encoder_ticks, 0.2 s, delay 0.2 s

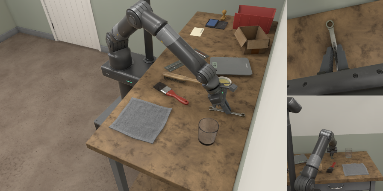R joints -63 46 19 80 5 26 -32, 212 769 16, -10 54 -84, 98 18 0, 12. Camera 1036 916 830, -59 -45 -67, -55 83 -8
1336,2566,2259,2958,2100,2346,1685,12

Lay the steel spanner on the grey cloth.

1333,2522,2246,2961,2102,2379,1715,0
